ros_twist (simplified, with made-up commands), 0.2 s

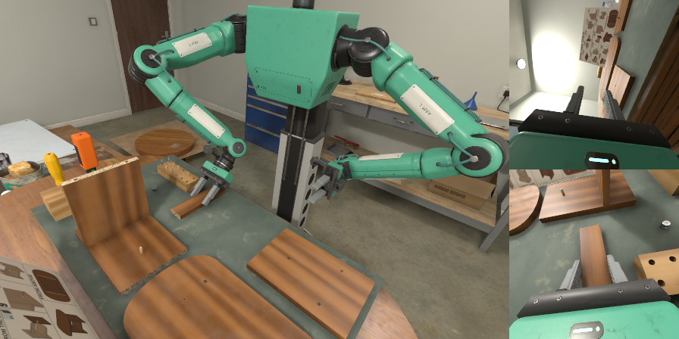R 485 -64 211, 77 -6 -63, -8 -100 0, 49. L 329 267 304, 100 -9 0, 0 -1 -100, 40. Base. Camera 970 473 772, -71 -47 -53, -59 81 6

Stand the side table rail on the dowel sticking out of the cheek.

right_twist: {linear: {x: 0.001, y: -0.003, z: 0.006}, angular: {x: -0.03, y: -0.01, z: 0.00}}
right_gripper: {position: 0.040}
left_twist: {linear: {x: -0.001, y: -0.002, z: 0.001}, angular: {x: 0.00, y: 0.00, z: 0.00}}
left_gripper: {position: 0.040}
cmd_vel: {linear: {x: 0.000, y: 0.000}, angular: {z: 0.00}}
